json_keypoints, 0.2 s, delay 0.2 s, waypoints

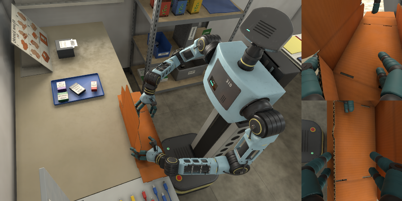R 402 -135 821, 24 38 -90, 96 2 26, 75, tips 18 -48 131, 19 43 131, -19 45 132, -19 -53 130. L 457 38 786, 37 -79 -49, -93 -36 -10, 105, tips 19 60 131, 19 -61 131, -19 -60 131, -19 61 131. Base. Camera 677 474 1794, -28 -56 -78, -95 29 13
{"right": {"points": [373.3, -180.6, 928.5, 355.9, -136.2, 808.7, 447.3, -134.3, 833.5], "thumb": [18.5, -47.5, 131.2], "index": [18.6, 43.4, 131.5], "middle": [-18.6, 44.7, 131.6], "ring": [-18.6, -53.0, 130.4]}, "left": {"points": [413.3, 133.0, 844.4, 399.6, 15.3, 779.3, 515.0, 60.8, 792.1], "thumb": [18.6, 60.0, 131.3], "index": [18.6, -60.9, 130.8], "middle": [-18.6, -60.1, 131.2], "ring": [-18.6, 61.3, 130.8]}, "base": [0.0, 0.0, 0.000]}

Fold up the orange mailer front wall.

{"right": {"points": [348.5, -203.9, 969.1, 323.9, -159.3, 849.0, 423.5, -157.0, 873.2], "thumb": [18.5, -51.9, 132.1], "index": [18.6, 50.6, 132.5], "middle": [-18.6, 51.9, 132.7], "ring": [-18.6, -50.6, 132.4]}, "left": {"points": [410.2, 130.0, 835.4, 404.8, 16.6, 768.4, 505.8, 55.4, 783.6], "index": [18.6, -41.1, 134.8], "middle": [-18.6, -60.4, 131.1], "ring": [-18.6, 45.2, 133.9]}, "base": [0.0, 0.8, 0.000]}
